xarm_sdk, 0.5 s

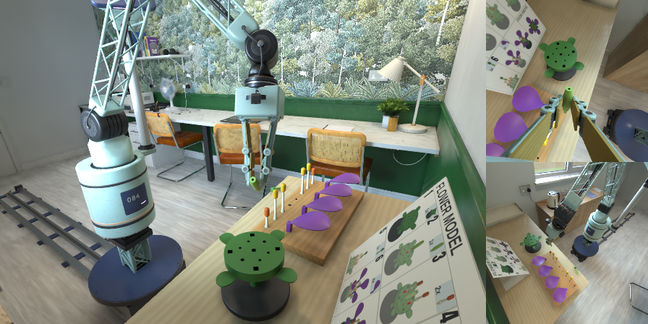R 810 -18 200, 10 -30 -95, -97 -24 -3, 22. Camera 1133 -546 493, -53 76 -37, 83 56 -4
arm.set_servo_cartesian([810.2, -18.2, 199.8, -178.3, -18.3, -76.8])
arm.set_gripper_position(107)

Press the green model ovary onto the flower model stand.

arm.set_servo_cartesian([870.1, -124.5, 212.0, -178.8, -49.6, -74.1])
arm.set_gripper_position(0)
